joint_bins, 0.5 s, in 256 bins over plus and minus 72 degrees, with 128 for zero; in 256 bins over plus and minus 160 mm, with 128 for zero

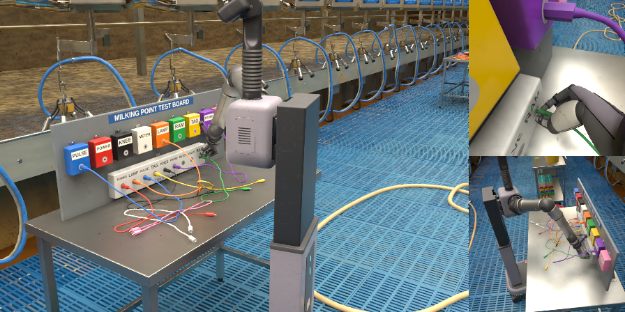R joints 127 48 -17 91 34 17 42, 465 -525 875, 72 8 -69, -30 -86 -41, 1, tips 12 31 103, 13 52 105, 5 38 53, -8 36 47. Torso joints 821. Base. Camera -414 1398 1530, 33 -89 -30, -94 -35 0

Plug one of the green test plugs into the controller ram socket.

130 131 128 130 125 129 128 0 128 127 128 128 128 128 128 128 128 128 128 128 128 128 128 128
